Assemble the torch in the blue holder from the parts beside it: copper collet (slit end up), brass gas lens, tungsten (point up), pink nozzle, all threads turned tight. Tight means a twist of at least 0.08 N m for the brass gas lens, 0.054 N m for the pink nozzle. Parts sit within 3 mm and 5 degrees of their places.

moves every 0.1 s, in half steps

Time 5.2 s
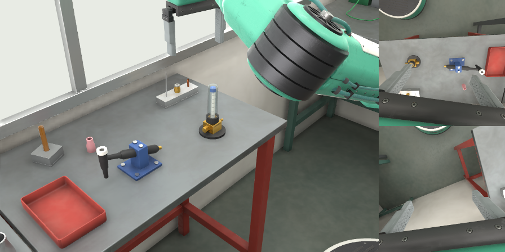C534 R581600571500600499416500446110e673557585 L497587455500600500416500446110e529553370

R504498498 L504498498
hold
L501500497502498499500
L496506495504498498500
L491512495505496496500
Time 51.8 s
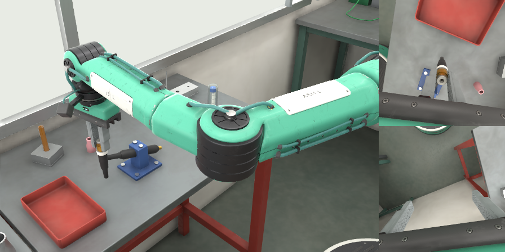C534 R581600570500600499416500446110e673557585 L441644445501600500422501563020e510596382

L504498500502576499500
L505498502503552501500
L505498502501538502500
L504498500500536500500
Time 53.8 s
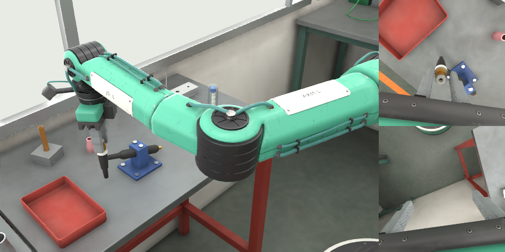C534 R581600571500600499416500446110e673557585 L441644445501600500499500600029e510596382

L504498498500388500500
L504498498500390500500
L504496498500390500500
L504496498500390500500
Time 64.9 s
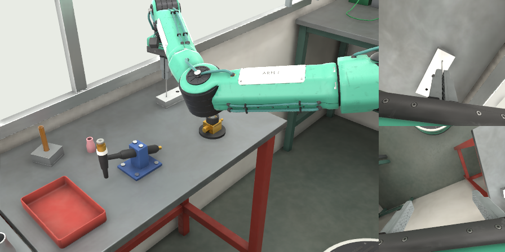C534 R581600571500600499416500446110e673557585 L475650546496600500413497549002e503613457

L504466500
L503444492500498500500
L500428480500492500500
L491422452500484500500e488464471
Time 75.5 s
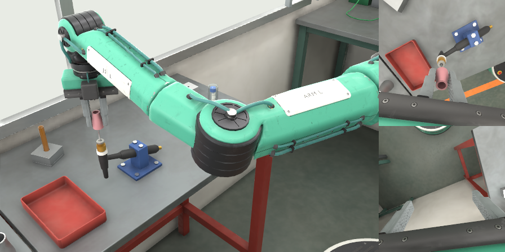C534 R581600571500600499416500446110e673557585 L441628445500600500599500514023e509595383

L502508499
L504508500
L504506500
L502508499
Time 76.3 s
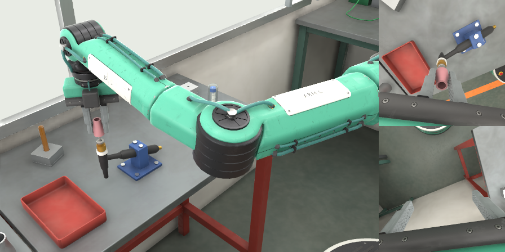C534 R581600570500600499416500446110e673557585 L441633445500600500599500514023e510595383

L503508501
L502508499
L504508498
L504506498
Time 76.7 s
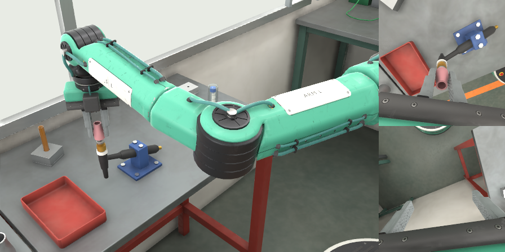C534 R581600571500600499416500446110e673557585 L441635445500600500599500514023e510595382

L502506499
L502508499
L504508500
L504508500
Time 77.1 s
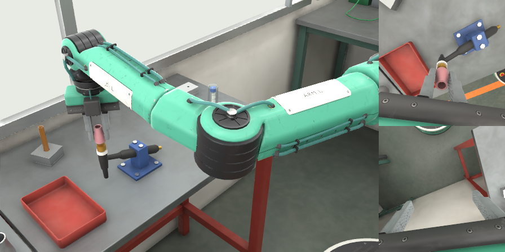C534 R581600571500600499416500446110e673557585 L441637445500600500599500514023e510595382

L504508498
L502506499
hold
L504500498
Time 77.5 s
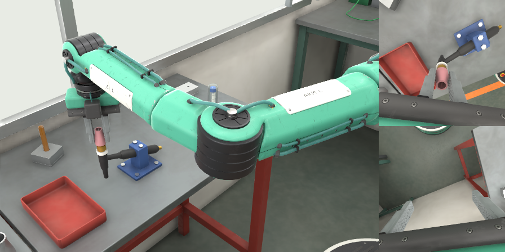C534 R581600571500600499416500446110e673557585 L441639445500600500599500514023e510595382

hold
hold
L504500498500544500500
L504500498500592500500
L504500498500610500500
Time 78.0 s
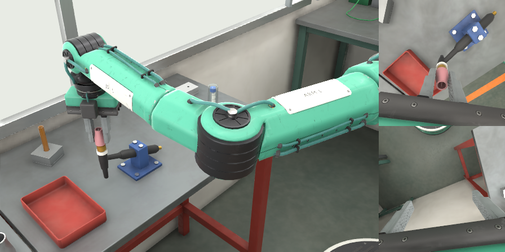C534 R581600571500600499416500446110e673557585 L441639445500600500600500491023e510595382

L504500498500610500500
L504500498498612501500
L504500498498612501500
L502500499500610500500
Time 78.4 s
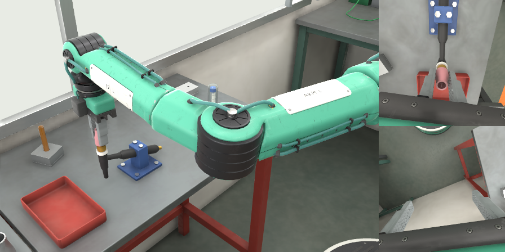C534 R581600571500600499416500446110e673557585 L441639445500600500552500414023e510595382

L501500497500610500500
L501500497500610500500
L501500497501610502500
L502500499501612502500
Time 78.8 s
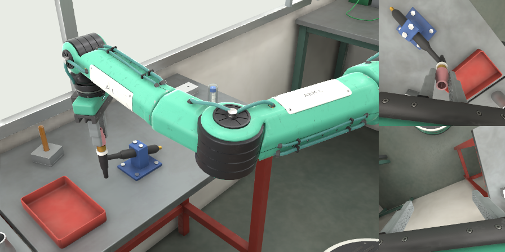C534 R581600571500600499416500446110e673557585 L441639445500600500482500402023e510595382

L502500499500610500500
L502500499498612501500
L502500499499610503500
L502500499500610500500
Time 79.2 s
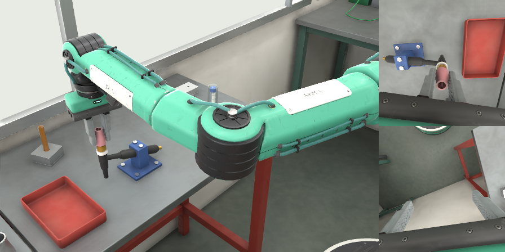C534 R581600570500600499416500446110e673557585 L441639445500600500410500455023e510595382

L500500500500612500500
L500500500501610502500
L503500501501610502500
L503500501501612502500
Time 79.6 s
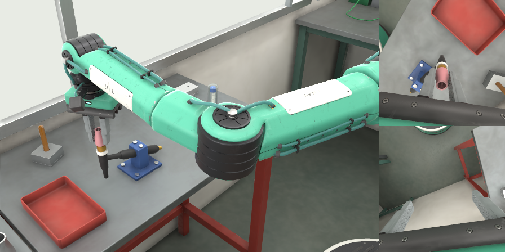C534 R581600570500600499416500446110e673557585 L441639445500600500407500537023e510595382

L503500501501610502500
L503500501501610502500
L503500501500610500500
L503500501500610500500
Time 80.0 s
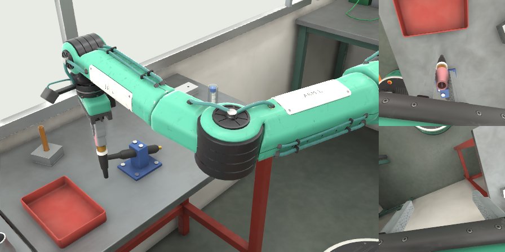C534 R581600570500600499416500446110e673557585 L441639445501600500464500593023e510595382

L503500501501612502500
L504500500501612502500
L504500500500604500500
L504498500500566500500
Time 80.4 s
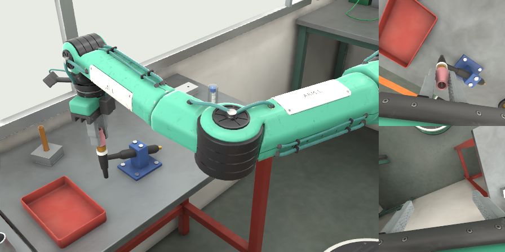C534 R581600571500600499416500446110e673557585 L441639445500600500543500590023e510595382

hold
hold
hold
L504498500500488500510
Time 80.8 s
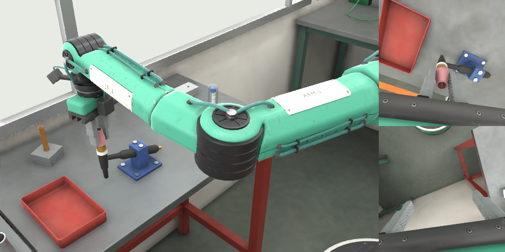C534 R581600570500600499416500446110e673557585 L441639445500600500552500585023e510595382

L504498500500470500509
L503498501500436500500
L502498499500404500500
L504498498500392500500
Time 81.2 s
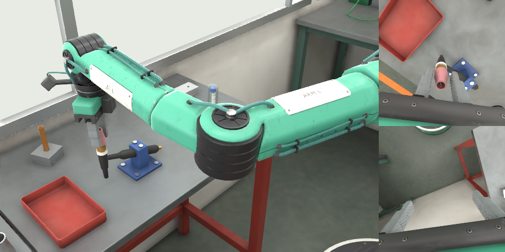C534 R581600571500600499416500446110e673557585 L441640445500600500509500600032e510595382

L504498498500390500500
L502496499500390500500
L502496499500390500500
L502496499500390500500
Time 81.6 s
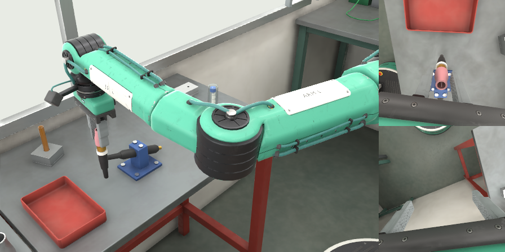C534 R581600570500600499416500446110e673557585 L441640445501600500432500573032e510595382

L504498498500390500500
L504498498500390500500
L502496499500392500500
L503496501500388500500
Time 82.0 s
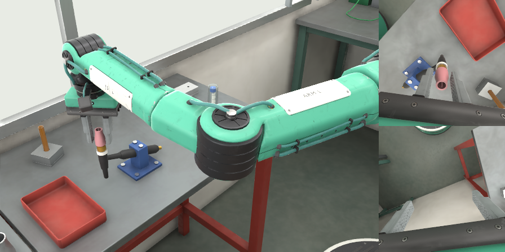C534 R581600570500600499416500446110e673557585 L441640445501600500400501498032e510595382

L504498500500390500500
L504498498500390500500
L504498498500392500500
L502498499500392500500
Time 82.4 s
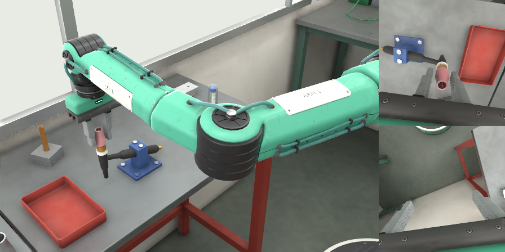C534 R581600570500600499416500446110e673557585 L441640445500600500434500425032e510595382

L502496499500390500500
L504496498500390500500
L504496498500390500500
L502498499501390502500
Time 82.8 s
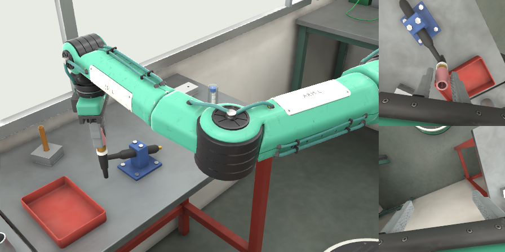C534 R581600570500600499416500446110e673557585 L441640445501600500511500401032e510595382

L503498501500390500500
L504496500500390500500
L504496498500390500500
L502498499501390502500
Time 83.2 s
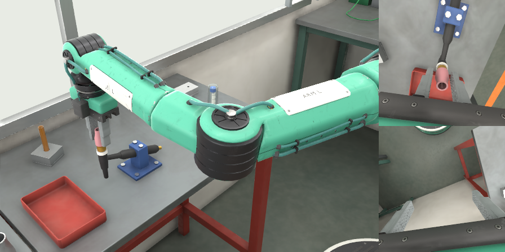C534 R581600571500600499416500446110e673557585 L441640445500600500581499442032e510595382

L502498499501398502500
L504496498500436500500
hold
hold
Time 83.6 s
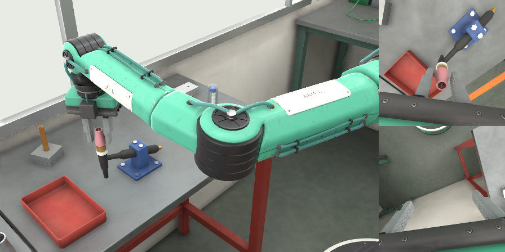C534 R581600570500600499416500446110e673557585 L441640445500600500599500487032e510595382

hold
L502498499500514500485
L502498499500532500500
L503498501500560500500
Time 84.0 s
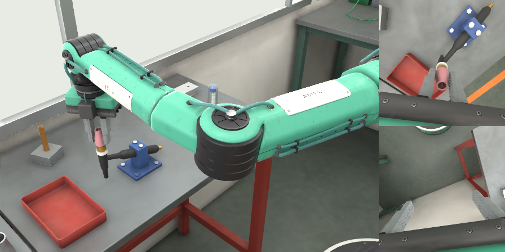C534 R581600570500600499416500446110e673557585 L441640445501600500598499480024e510596382

L502498499501586502500
L502498499501600502500
L502498499500604500493
L502498499500602500500
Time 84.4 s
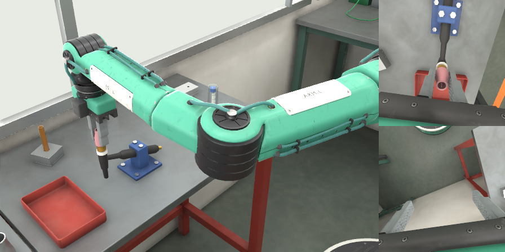C534 R581600571500600499416500446110e673557585 L441640445500600500558500419024e510595382

L503498501500602500500
L503498501500600500504
L503498501501602502500
L502498499501602502500
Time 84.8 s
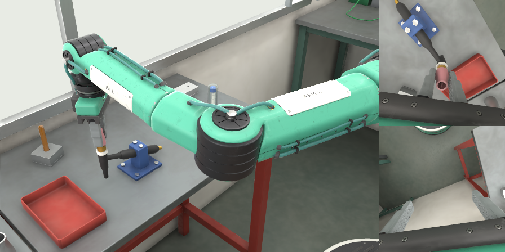C534 R581600570500600499416500446110e673557585 L441640445500600500485500401024e510595382

L502498499500602500500
L502498499500602500500
L503498501500602500500
L503498501501602502500
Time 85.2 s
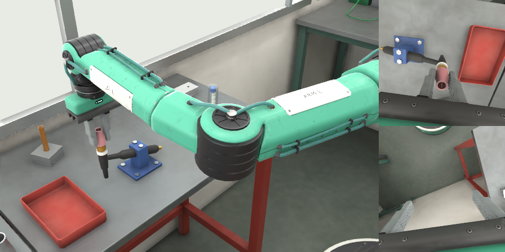C534 R581600570500600499416500446110e673557585 L441640445501600500420500440024e510596382

L503498501501602502500
L503498501500602500500
L503498501500600500500
L503498501501602502500
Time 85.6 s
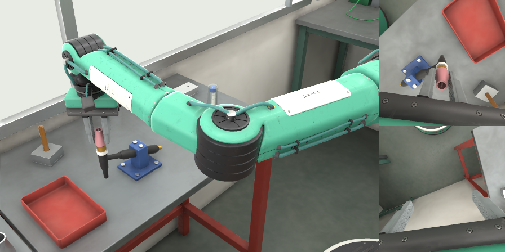C534 R581600570500600499416500446110e673557585 L441640445501600500400501503024e510596382

L503498501501602502500
L503498501500602500500
L503498501500602500500
L503498501501602502500
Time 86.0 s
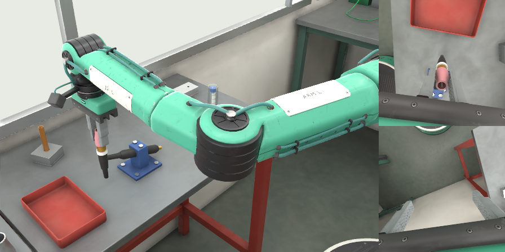C534 R581600570500600499416500446110e673557585 L441640445501600500438501578024e510596382

L503498501501602502500
L503498501501602502500
L503498501500602500500
L503498501500600500500
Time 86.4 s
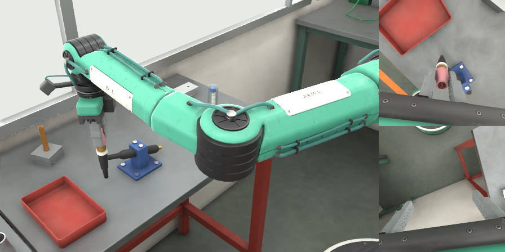C534 R581600570500600499416500446110e673557585 L441640445500600500500500600024e510596382

L503498501503596501500
L503498501503560501500
L503498501500520500500
hold
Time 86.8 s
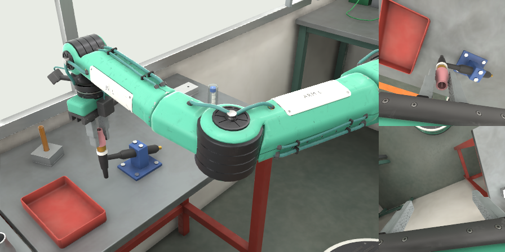C534 R581600570500600499416500446110e673557585 L441640445500600500553500585024e510596382

hold
L502498499500500500500
hold
hold
hold
L502498499500500500500
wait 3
L502498499500498500510
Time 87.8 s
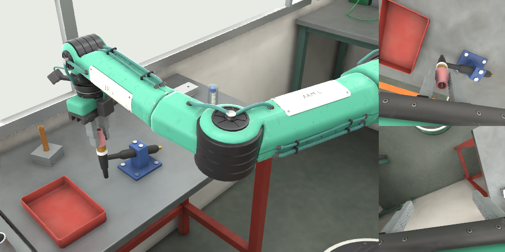C534 R581600570500600499416500446110e673557585 L441640445501600500554500584024e510596382

L502498499501486502509
L503496501501468502500
L504496500500434500500
L504496498500404500500
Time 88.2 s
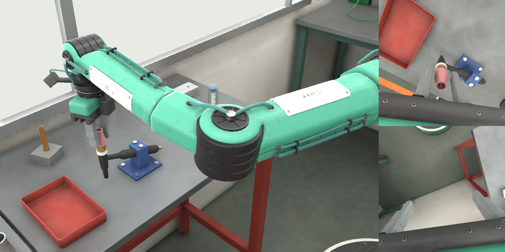C534 R581600570500600499416500446110e673557585 L441640445500600500538500593033e510596382

L504496498500392500500
L504496498500392500500
L504498498500392500500
L504498498500390500500
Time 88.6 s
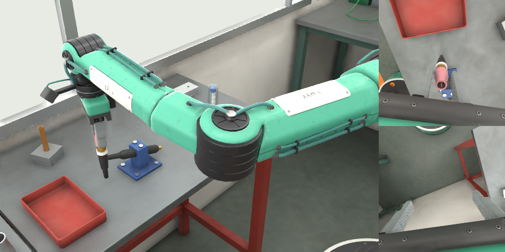C534 R581600570500600499416500446110e673557585 L441640445500600500450500587033e510596382

L504498498500388500500
L502498499500390500500
L502496499500390500500
L504496500500390500500
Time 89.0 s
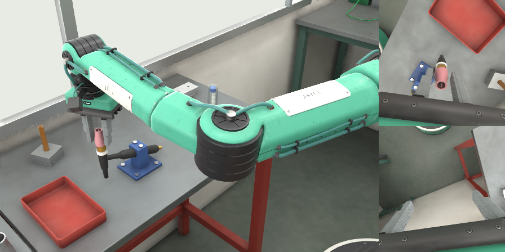C534 R581600570500600499416500446110e673557585 L441640445500600500402500520033e510596382

L504498500500390500500
L504498498500388500500
L502498499500390500500
L502496499500390500500
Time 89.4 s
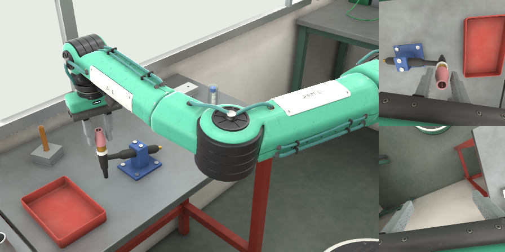C534 R581600570500600499416500446110e673557585 L441640445500600500419500441033e510596382

L504498498500388500500
L504498498500390500500
L504496498500392500500
L502496499501390502500
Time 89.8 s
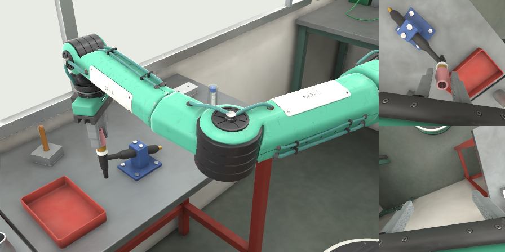C534 R581600570500600499416500446110e673557585 L441640445501600500490500401033e510596382

L503498501501390502500
L504498500502388499500
L504496498502388499500
L504496498500390500500
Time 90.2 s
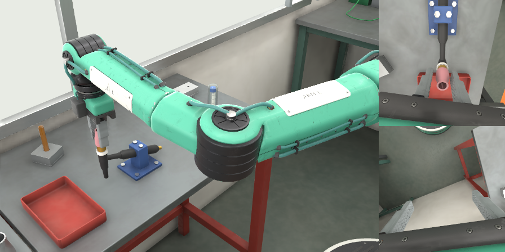C534 R581600571500600499416500446110e673557585 L441640445500600500567500426033e510596382

L504498498500390500500
L504498498500398500500
L502496499500436500500
hold
